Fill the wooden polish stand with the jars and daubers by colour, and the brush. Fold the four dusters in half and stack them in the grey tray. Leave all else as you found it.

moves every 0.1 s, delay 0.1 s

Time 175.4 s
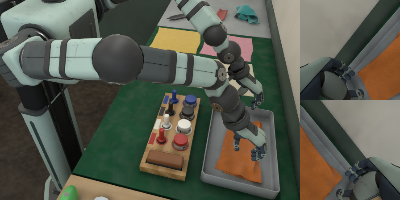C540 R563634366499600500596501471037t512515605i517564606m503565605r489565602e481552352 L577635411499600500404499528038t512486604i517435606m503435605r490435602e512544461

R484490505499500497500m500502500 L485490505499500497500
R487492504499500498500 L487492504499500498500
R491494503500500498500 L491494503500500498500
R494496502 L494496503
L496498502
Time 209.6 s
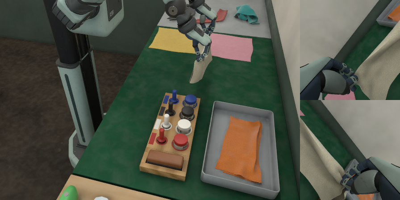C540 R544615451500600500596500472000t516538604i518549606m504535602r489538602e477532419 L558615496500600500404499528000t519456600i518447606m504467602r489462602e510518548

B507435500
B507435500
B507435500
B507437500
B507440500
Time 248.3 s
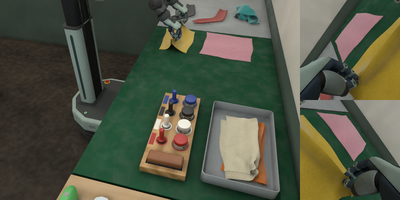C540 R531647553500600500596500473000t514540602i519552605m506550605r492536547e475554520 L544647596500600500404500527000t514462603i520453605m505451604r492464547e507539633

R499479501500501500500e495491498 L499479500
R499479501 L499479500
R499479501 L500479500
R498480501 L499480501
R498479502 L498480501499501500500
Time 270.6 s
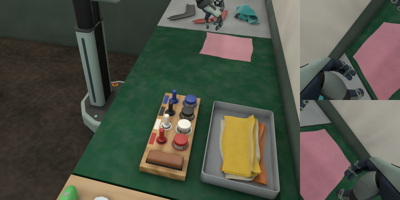C540 R576629543502600500597498474031t513517605i520561605m505561605r492534555e498549519 L588629587501600500403502526031t512482604i520439605m505439606r492466555e525535632

R505504499500501500500 L505504499500501500500
R506505498 L507506498
R507506497500501500500 L509506497500501500500
R509508496500501500500 L510507496500501500500
R510509496500501500500 L511508496500501500500
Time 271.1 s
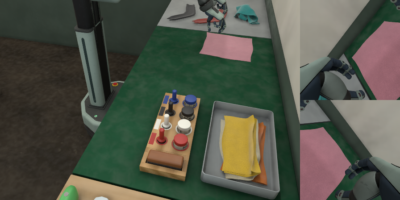C540 R580632542501600500596499473036t513515604i520564605m505564605r492534555e500551521 L592632585501600500404501527036t512485604i520437605m505437606r492466555e527539631

R511510495500501500500 L513510496500501500500
R512511495500502500500 L515511495500502500500
R514512494500502500500 L517512494500502500500
R515514494500502500500 L518513494500502500500
R516516493500502500500 L519515493
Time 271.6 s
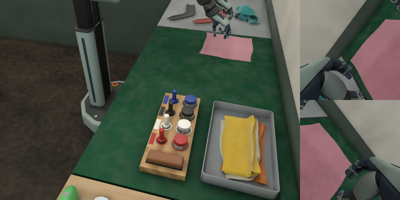C540 R588639538501600500595499470036t513515604i520564605m505564605r492534555e505559526 L601639582500600500405500530036t512485604i520437605m505437606r492466555e531551627

R515517493 L519516493500502500500
R513517494500502500500 L517517494500502500500
R510518496 L514517495500502500500
R507518498 L509518497
R504517498 L505518498
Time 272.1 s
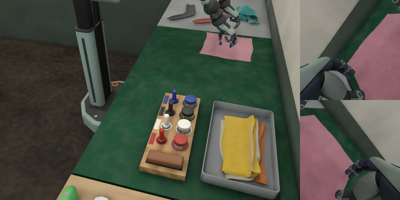C540 R594648535500600500594500467036t513515604i520564605m505564605r492534555e508568531 L610648578500600500406500533036t512485604i520437605m505437606r492466555e533565624

R501516499 L503517500
R499515500 L500515500
R499512500 L499513501
R498510500 L498512501
R498508500 L498510501
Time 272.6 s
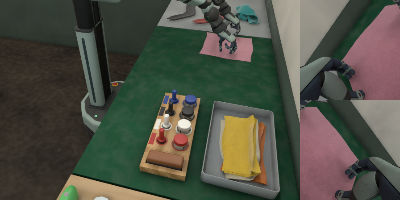C540 R596656534500600500594500467036t513515604i520564605m505564605r492534555e510575534 L612657578500600500406500533036t512485604i520437605m505437606r492466555e533577622

R498508501 L498507501
R498505501 L498505502
R498503501 L498503502
Lm500499500
hold
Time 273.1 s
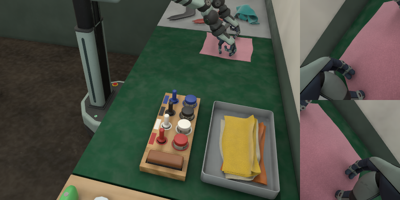C540 R596659534501600500594499467036t513515604i520564605m505564605r492534555e510578535 L612660577501600500406500533036t512485604i520437605m505437605r492466555e532582622

Lm500499500
Lm500498500
Rt500503500i500499500m500498500 Lt500498500i500501500m500501500
Rt500506500i500496500m500495500 Lt500495500i500505500m500504500
hold
Ri500496500m500495500 Lm500504500
R499502500t500506500i500496500m500495500 Lt500495500i500505500m500504500
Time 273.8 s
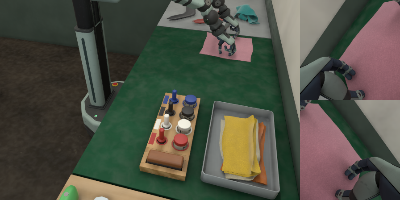C540 R595659534500600500594500467031t512517605i520560605m505560605r492534555e510578535 L612660577500600500406500533032t512484605i520439605m505440605r492466555e532583622

Ri500496500m500495500 Lt500495500i500505500m500504500
Rt500502500i500496501m500494500 Lt500494500i500505500m500504500
Ri500496500m500494499 Lt500493500i500506500m500504501
Ri500495500m500494499 Lt500498499i500507499m500504500
Rt500502499i500493499m500494499 Lt500498499i500507499m500505500
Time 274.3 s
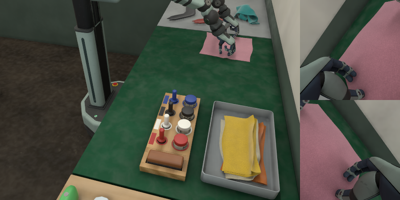C540 R596659534500600500594500467025t512517605i520554606m505554605r492534555e510578535 L612659577500600500406500533025t512483605i520444606m505446606r492466555e532583622

Rm500495500 Li500507499m500506499
Ri500495500m500496501 Li500505500m500505500
Ri500495500m500496500 Li500504500m500505500
Ri500495500m500495500 Li500504500m499500500
Ri500493500m500494500 Li500505500m500499500
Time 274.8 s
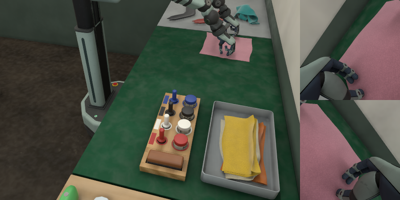C540 R596659534501600500594499467018t512518604i520549606m505548606r492534555e510578535 L612659577501600500406501533019t513482604i520452605m506450606r492466555e532583622

R496502502500500501500i500493499m500494500 Li500505500
Ri500492498m500493499 Li499505500
R496503502t500504500i499495499m499496499 Lt500498500i499504499m500501500
Rt501511498i498495498m499495497r500500499 Lt501491499i498505498m500504499r500500499
Rt500504500i500499500m500499499r500499500 Lt501485497i498508496m499507497r500500497
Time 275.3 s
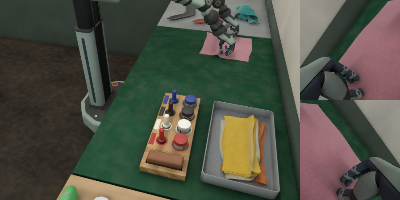C540 R596659534501600500594499467009t513520604i520541605m505544606r492534555e510578535 L612659577501600500406501533016t512481604i520455606m505449605r492466555e532583622

Rt500505501i500498500m500499500 Lt502482495i497510496m499509496
Rt500503501i501499500m500501501r500500501 Lt501486496i498509497m499507497
Rt499504500 Lr500500498
Rt499506500 Li499507497m500503500r500500498
Rt499506500 Lt500507503i501499500m501495503r500500503
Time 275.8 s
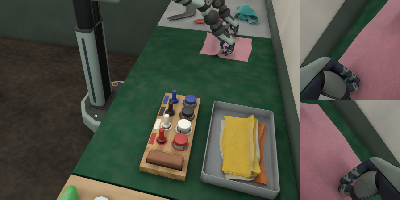C540 R596659534500600500594500467000t513528604i520538604m505543605r492534556e510578535 L612660577501600500406501533000t513466601i519460605m504459602r492466552e532583622

Rt500506500 Lt500504503i500501500m501498504r500500504
Rt500507500 Lt500501503i500501500m501500503
Rt500508500 Lt500497501
Rt500508499 Lt500496500m500505500
Rt501512496i499497499m500495498r500500499 Lt500494500m500505500
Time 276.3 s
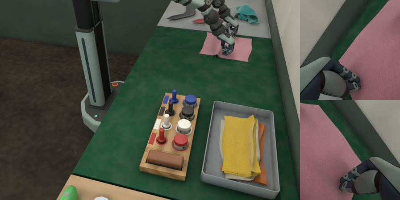C540 R595659535500600500594500467000t512531606i520539604m505544606r492534556e510578535 L612659578501600500406501533000t513469605i521461605m506458605r492466555e532583622

Rt502519493i497494497m499490496r500500497 Lm500503500
Rt503524490i496492496m499489495 Lt500494500m500500499
Lt500492499
Rr500500498 Lt501492497i498504498m499505498
Ri500491496r500500498 Lt502487494i497507497m499508497r500500498
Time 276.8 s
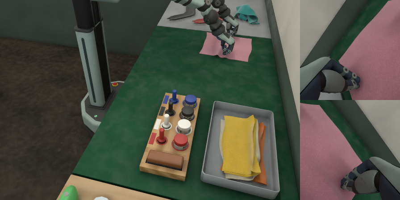C540 R595659535500600501594500467000t511535605i516539604m504538604r492534553e510578536 L612659578500600500406500533000t512464606i521460605m506459605r492466555e532583622

R499501498r500500498 L498502501t503480491i496509496m498512495
R499498498t504521492r500500498 L498499501r500500497
R499496498r500500498 L497496501m498509495
R498493499r500500498 L497494501t501482493r500500498
R497492501t504519493i501491497m500494497 L497492502t501484494i496507497m499507496r500500498
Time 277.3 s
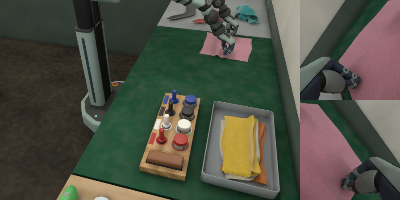C540 R596658534500600500594500467000t510535605i516539604m504539604r492534550e510577535 L612659577500600500406500533000t513462604i521461604m505462605r492466552e533581622

R497492501t503504498i503499500m501505501r500500501 L497492502t500499499i499496501m501493500r499500500
R497495501t502481501i503517503m501525503r500500504 L497495502t500523501i501477503m502477502r500500503
R497497501t502471500i502534501m500534501r500499505 L498497501t500535501i500467502m500463502r500500504
R497498501t501470500i502534501m501530500r500500505 L498497501m501472501
R496498501i500521498m501517498 Lt500520499i499480497m500481498r500500502
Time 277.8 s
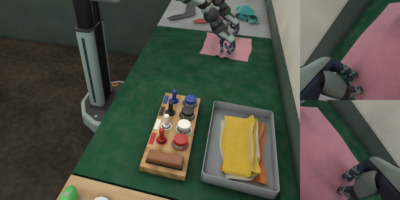C540 R595656535500600500594500467032t513517606i520559608m504564607r492533553e510575534 L612657577500600500406500533033t513483606i522439609m505436607r492466554e533578622

Rt500490499i500511498 Li498490497
R496499501
R496499501 L497499501
L497500501
R498500501
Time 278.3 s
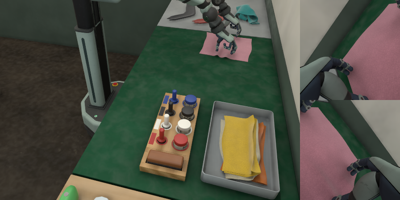C540 R594656535500600500594500467060t512503605i520576606m505575605r492534555e509574533 L611657577500600500406500533059t513496605i520425605m506424605r492466556e533578622

R498501501 L498501501
R498502501 L498502501
R498503500 L498503502
R498503500 L498502502
R498503501 L498503501
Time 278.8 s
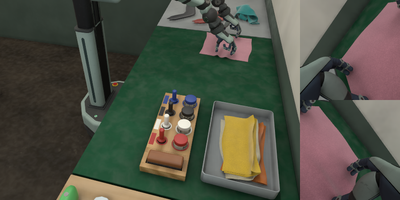C540 R594657535500600500594500467060t512503605i520576606m505575605r492534555e509575533 L611658577500600500406500533060t513497605i520425605m506424605r492466556e533579622

R498504501 L498503501
R498504501 L497503501
R498503500 L498502502
Rt500501500m500499500 L498502502
R498501500t500507500i500497500m500496500r500500499
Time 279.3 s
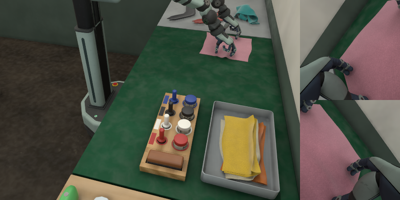C540 R594659535500600500594500467060t512503605i520576606m505575605r492534555e509576533 L611660577500600500406500533060t513497605i520425605m506425605r492466556e532581622

Rt501513500i499494500m500493500r500500497
Rt501513499i499493500m500492499 L497502502t499500500
Rt500509500i500495500
R499501501i500496500m500495500r500500498 Lm499499501
Rt500503500i500496500m500496501r500500498
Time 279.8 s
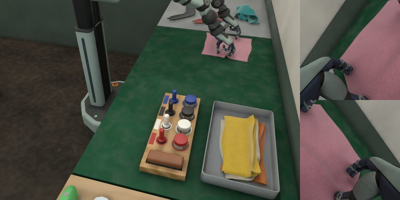C540 R594659535500600500594500467044t513512605i519570606m505568604r492534553e509576533 L611660577501600500406500533060t513497605i520425605m506424605r492466556e532582622

Rt500502500r500500498 Lt499501499
Ri500497500r500501498
Rm500498500r500501500
hold
Rt500505499i500496499m500497499r500500502 Lt500496500i500504500m500503500
Rt501511498i500493499m500494499r500500501 Lt501493500i500506500m500505500
Rt501517497i500491499m500491498r500500499 Li500506500
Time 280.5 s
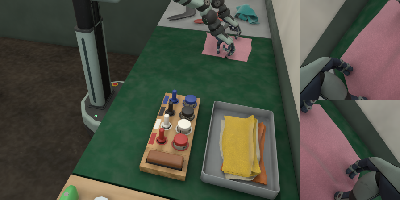C540 R594659535500600500594500467038t512513604i519564605m505563605r492535552e509577533 L611660577501600500406501533056t512495604i520428605m505425605r492466556e532582622

R499501500t501518496i500492499m500492498r500500498 L497502502t500494500i500506500m500505500
Rt501514497i499492499m500492498 Lt500494500i500506500m500505500
Rt501509498i499491499m500493499r500500498 Lm500505500
Rr500501498 Li500505500
Rt500505499i500492499m500495500 Lt500496500i500505500
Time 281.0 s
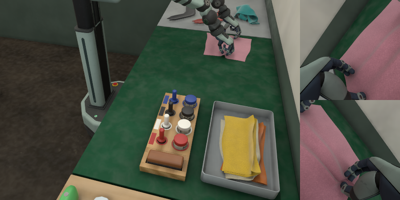C540 R594659535500600500594500467010t514532601i519557604m505553603r492535549e509577533 L612660577501600500406501533045t513488604i520435605m505427605r492466556e532582622

Rt500504499i500493499m500495499r500501498 Lt500496500m500505500
Rt500505499i500493499m500495499 Li500504500
Rt500504499m500496499 Lt500496500i500504500
Rt500505499i499494499m500496499 Li500504500m500505500
Rt500506499m499495499 Lt500497500i500504500
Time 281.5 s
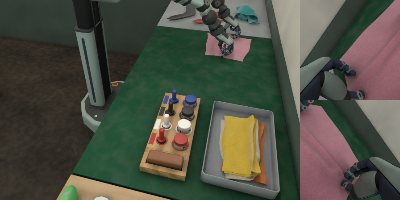C540 R594659535500600500594500467002t514535601i519550604m505549603r492536547e509577533 L612660577501600500406501533038t513485604i520441605m505428605r492466556e532582622

Rt500506498i499495499 Lt500496500i500505500m500505500
Rt500507498i500495499m499494499 Li500505500m500505500
R498501500i500494498m500493498 Lt500496500i500505500m500505500
Li500505500m500505500
Rt500508497i499494498m500493497 Lt500496500i500506500m500505500
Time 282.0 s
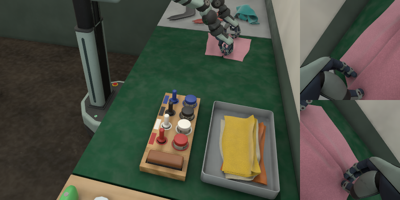C540 R594659535500600500594500467001t514535602i520549604m505548604r492536547e509577533 L612659577501600500406501533030t513481604i520445606m505432605r492466556e532582622

Rt500509497 Li500507499m500505500
Lt500497500i499503499m500505500
Lt500497500m500505500
Lt500496500m500505500
Lm500505500
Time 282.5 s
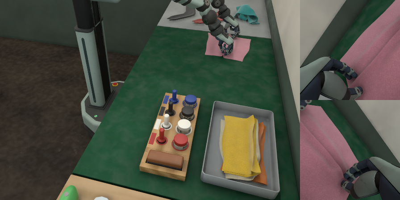C540 R594659535500600500594500467000t514535602i519549604m505548604r492536547e509577533 L612659577501600500406501533022t513477604i520447606m505438605r492466556e532582622

Ri499493498 Lt500496500m500506500
Lt500496500m500501500
Rm500492497 Lt499496500
Lt500496500
Rt500510496 Lt500496500
Lt500496500
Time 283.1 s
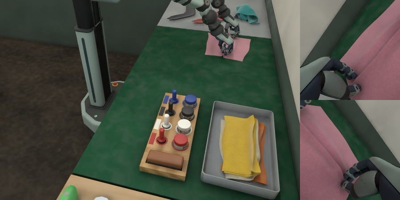C540 R594659535500600500594500467000t514535602i520548605m506548605r492536547e509577533 L612659577501600500406501533016t513471605i520448605m505438606r492466556e532582622

Lt500495500
Lt500494500
Lt500493499
Lt500495498i500501500m500503499
Lt501488496i500505499m500506498r500500498
Lt502483493i499508497m500509497
Lt502482492i499509497m499509497r500500497
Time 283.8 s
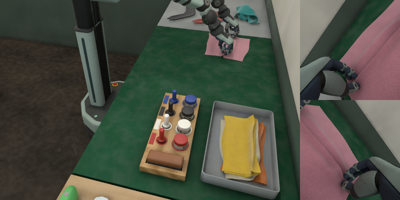C540 R594659535500600500594500467000t514535602i520548605m506548605r492536547e509577533 L611660577500600500406500533008t513466604i520450605m506442605r492466555e532582622

Lt501486494
Lm500503499r500500498
Lr500500498
Lr500500498
Lr500500498
Lr500500498
Lt501488495r500499498
Rt501514494i498491497m499490496 Lt502484493i498510497m499505499r500499498
R498501500t501515493m499490495 L497501502t502483492
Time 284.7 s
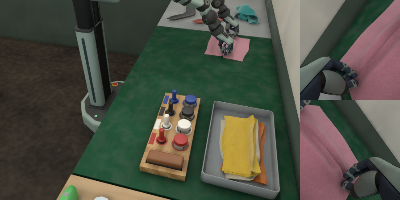C540 R594659535500600500594500467000t514535602i520548605m506548605r492536547e509577533 L611660577500600500406500533000t513461603i520450605m505446603r492466549e532582622

R498500500i498490496 L497500502i498511496m500506498r500499498
R498499500t501516493i499490496m499490495 Lt502482491i498512496m500506498
L497499502r500499499
R498498500 L497498502
Rm498489495
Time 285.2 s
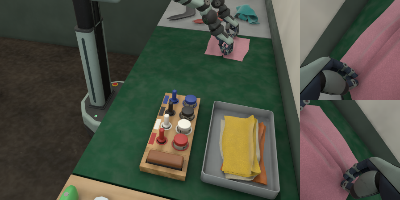C540 R594659535500600500594500467000t515535602i520548605m506547605r492536547e509576533 L611659577500600500406500533000t514461603i521450605m505448603r492464547e532581622

R498497501 L498497501
R498496501 L498496501
R498496500t501517493i498490496 L497496501
R498496500 L497496502
R499495501 L498495502
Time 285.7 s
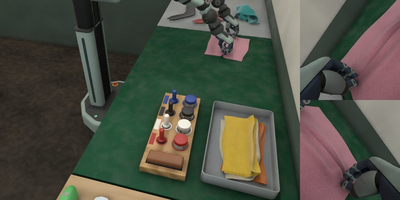C540 R594658535500600500594500467000t514535603i520548605m504546605r492536547e509575533 L611659577500600500406500533000t514461603i521451605m505448603r492464547e532580622

R499493501i498489496 L498493502
R499492501t501517492m500489494 L497492502
R499489500 L497489501
R499486500500499500500 L497486501500499500500
R500481500 L497480501
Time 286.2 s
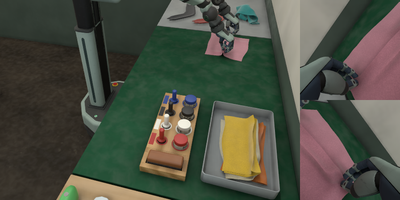C540 R594655535500600500594500467000t515535603i520548605m505547605r492536547e509573532 L611655577500600500406500533000t513461603i521451605m505448603r492464547e533576622

R501476500500499500500 L496476502500499500500
R501473500500499500500e499491499 L496473502500499500500
R500471500500498500500 L495471502500498500500
R499471500 L495470502
R498470501500499500500 L493470502500498500500
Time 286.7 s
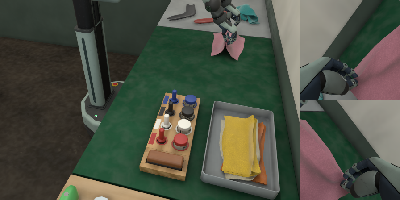C540 R595642535500600500595500470000t515535603i520548605m505547605r492536547e508566530 L610643578500600500405500531000t513461603i521451605m505448603r492464547e532564623

R494471502500499500500 L490472503
R487474504 L484475505
R480478506 L479478507
R476482507 L475482508
R474486508 L473485508
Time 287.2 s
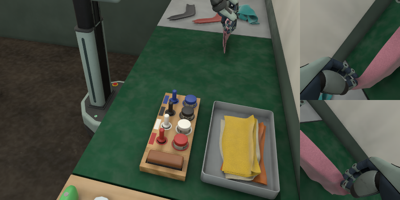C540 R591629536500600500596500471000t515535603i520548605m505547605r492536547e504555527 L604630579500600500404500529000t512460603i521451605m505448603r492464547e529548626

R473487508 L473487508
R473487508 L474487508
R473487508 L474487508
R474486508 L473486508
R474486508 L473486508e490482512
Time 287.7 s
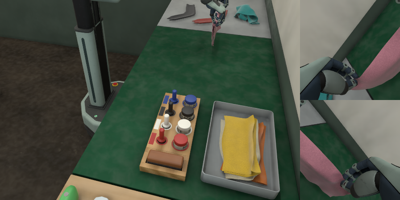C540 R577622540500600500596500471000t515535603i520548605m505547605r492536547e496545520 L590622583500600500404500529000t512460603i521451605m505448603r492464547e523533631

R473487508 L473487508e490484512
R473487508 L474487509e489484510
R474487508 L474487508e487483508
R474486508e489491494 L474487508e486484508
R474487508e489492495 L474487508
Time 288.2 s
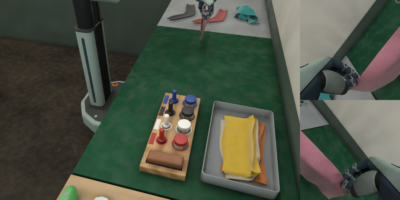C540 R563615544500600500596500471000t515535603i520548605m505547605r492536547e489538516 L576616588500600500404500529000t512460603i521451605m505448603r492464547e516523637

R475488508e490492496 L475488507
R478489507 L477489507
R482490506 L481491506
R486493505 L486492505
R490495504 L490495504m500506498
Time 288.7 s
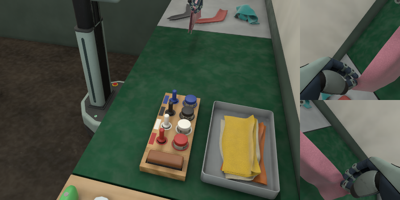C540 R552609548500600500596500471000t515535603i520548605m505547605r492536547e483533514 L564610591500600500404500529000t512460603i521451605m505448604r492464547e508515641

R493497503 L493497502
hold
Li497512496
R499499500
hold
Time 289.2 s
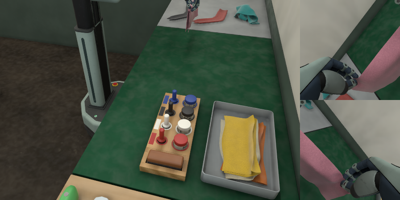C540 R549608549500600500596500471000t515535603i520548605m505547605r492536547e482532514 L562608592500600501404500529000t512460603i521451606m505448604r492464547e506514642

L499499501t503482491i497512495
R499499501 L499499501499500500500
hold
hold
hold
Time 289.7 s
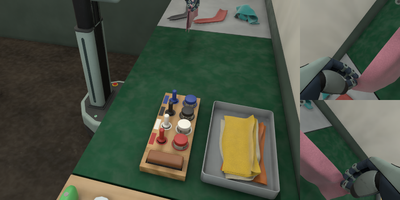C540 R549608548500600500596500471000t515535603i520548605m505547605r492536547e482532514 L562608592500600500404500529000t512459603i521452606m505448604r492464547e506514643

hold
hold
hold
hold
hold
